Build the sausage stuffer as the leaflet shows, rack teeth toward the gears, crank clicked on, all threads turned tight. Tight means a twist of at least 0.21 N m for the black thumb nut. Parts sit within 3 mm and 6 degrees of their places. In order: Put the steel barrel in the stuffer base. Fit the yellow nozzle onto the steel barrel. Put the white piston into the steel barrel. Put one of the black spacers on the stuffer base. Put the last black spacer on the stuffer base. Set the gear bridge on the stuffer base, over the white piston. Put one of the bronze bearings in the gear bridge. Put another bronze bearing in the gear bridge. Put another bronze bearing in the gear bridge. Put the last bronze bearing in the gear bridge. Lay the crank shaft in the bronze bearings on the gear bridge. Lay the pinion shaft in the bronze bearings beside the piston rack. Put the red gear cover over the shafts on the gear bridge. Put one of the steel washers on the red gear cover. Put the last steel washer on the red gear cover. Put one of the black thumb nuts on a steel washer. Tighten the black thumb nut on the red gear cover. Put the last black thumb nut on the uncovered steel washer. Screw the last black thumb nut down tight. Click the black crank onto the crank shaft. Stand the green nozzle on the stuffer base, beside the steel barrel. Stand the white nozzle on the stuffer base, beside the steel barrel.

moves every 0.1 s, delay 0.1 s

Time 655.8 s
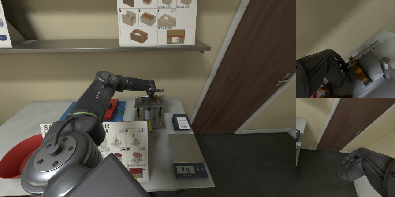C541 R621568270500600499565501576021t512522605i520556605m505556605r492534555l482533550e612539178 L507638413506600499503499400006t514475591i515450592m505463553r491464547l482465542e452562344 E541540

Lt500502499i500498499
Lt500503500
Lt499508500i499491500m500501503r500500501l500500501
Lt499509501i499488500m500500505r500501503l500501503
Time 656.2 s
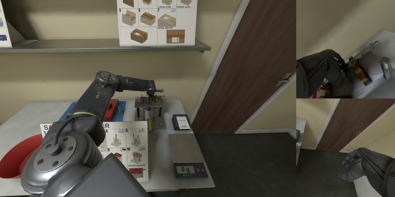C541 R621568270500600499565501576021t512522605i520556605m505556605r492534555l482533550e612539178 L507638412506600499503499400010t514478590i515448591m505463553r491464547l482465542e452562344 E541540

Lt499505500i499491500m500500505r500502506l501502505
Lm500500505l500501503
Lm500500505
Lm500501504r500500502l500500501
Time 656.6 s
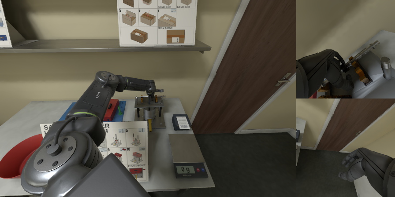C541 R621568270500600499565501576021t512522605i520556605m505556605r492534555l482533550e612539178 L507638413506600499503499400023t513485591i514437591m505463558r491466552l482467547e452562344 E541540

Lm500500504
Lm500500504r500500502l501500501
Lm500499504r500500502l501500501
Lm500499504l500500501
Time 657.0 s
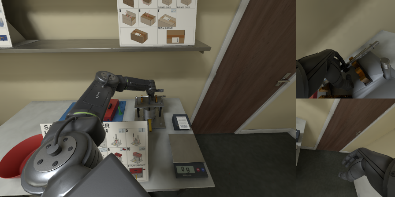C540 R621568270500600499565501576021t512522605i520556605m505556605r492534555l482533550e612539178 L507637413506600499503499400022t513485591i514437591m505464560r491466554l482467548e452562345 E541540

L499501499m500499504l500500501
L499494499m499499504l500500501
L499484499m499499504
L499474499l500500501
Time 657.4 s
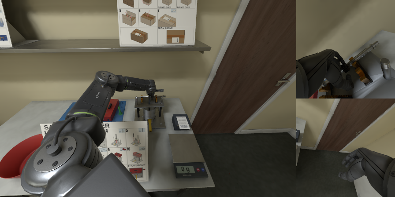C541 R621568270500600499565501576021t512522605i520556605m505556605r492534555l482533550e612539178 L507637413506600499503499400022t513485591i514437591m505463563r492466555l482467549e452562345 E541540

L500468499m500500499e494485500
L499474499m501501497e496488500
L500484499e500493500
Le502498500
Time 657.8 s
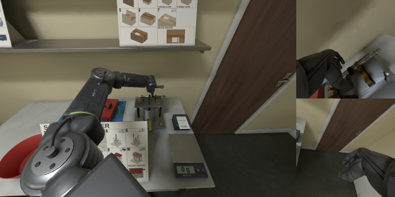C541 R621568270500600499565501576021t512522605i520556605m505556605r492534555l482533550e612539178 L507628412506600499503499400022t513485591i514437591m505463564r492466555l482467550e449558344 E541540

L500498499
hold
hold
hold
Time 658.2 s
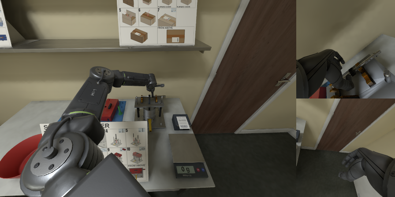C541 R621568270500600499565501576021t512522605i520556605m505556605r492534555l482533550e612539178 L507627413506600499503499400022t513485591i514437591m506464562r492466555l482467550e449557344 E541540

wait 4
Ri500501500
Rt500495501i499507502m500496497
Rt500484502i497518502m499485485
Rt500474500i497527500m499483472
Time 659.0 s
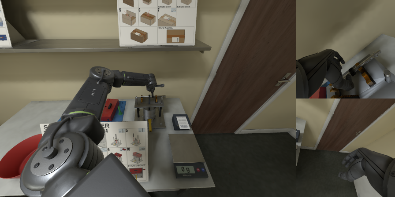C541 R621568270500600499565501576022t512521605i520558606m505555604r492534555l482533550e612539178 L507627412506600499503499400022t513485591i514437591m506464562r492466555l482467550e449557344 E541540

Rt500473497i495525496m501487466
Ri495515496m501496474
Rm501499487
Rm500500495
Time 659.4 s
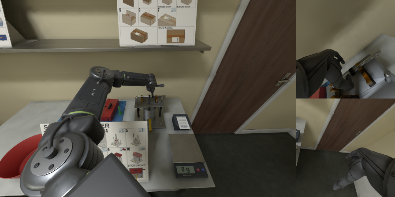C541 R621568270500600499565501576056t512493604i514587604m505537568r492534555l482533550e612539178 L507627413506600499503499400022t513485591i514437591m506464562r492466555l482467550e449557344 E541540

hold
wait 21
R498501501t501502501i500498501 L500497498
R492510511t501510502i500489502e501492511 L503486495500504500500
R485520522501499500500t500509501i500490501e502489521 L506473490500509501500
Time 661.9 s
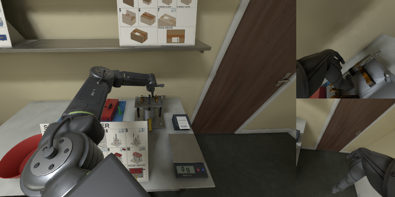C541 R621568270500600499565501576060t512490603i513589604m505537563r492534555l482533550e612539178 L507627412506600499503499400022t513485591i514437591m506464562r492466555l482467550e449557344 E541540

R480528531 L511457485500515501500
R478530533t500503500i500497500 L514445480501520501500
R483523525t500501500i500497500 L516438475501522501500e482477494
Rt500506501i500492501m500500498 L515436469501523502500e482476493
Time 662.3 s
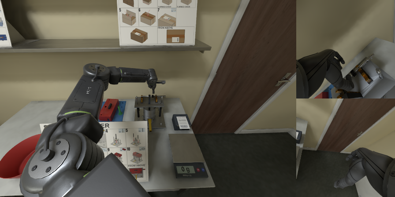C541 R616575278500600499565501576046t513499605i513578605m505537563r492534555l482533550e613536185 L510616409505600499489500401022t513485591i514437591m506464562r492466555l482467550e445552343 E541540

Rt500501500i500499500m500500499 L514439461500522502500e482477492
Rt500501500i500502500 L512443453500520502500
L509449447500518501500
L507453443500517501500
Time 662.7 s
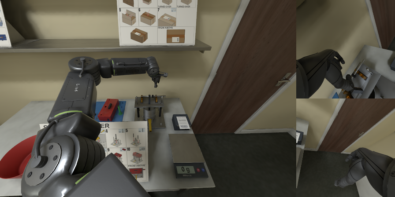C541 R614579282500600500565500576042t513502605i513575605m505537562r492534555l482533550e614535189 L515596398503600499466500406022t513485591i514437591m506464562r492466555l482467550e438545340 E541540

L505457440500516501500
L504459439499515502500
R499499499 L504459438499515502500
L504460438499514501500
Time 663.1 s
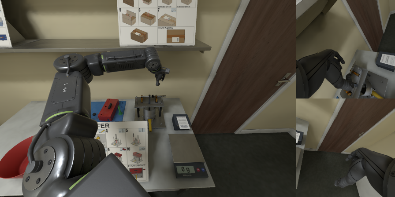C541 R614579282500600500565500576042t513502605i513577605m505537562r492534555l482533550e614535189 L517582380502600500450501414022t513485591i514437591m506464562r492466555l482467550e431542337 E541540

L503464444500513501500
L502470454500511501500e498486495
L501480470e499487496
L501490484499504501500
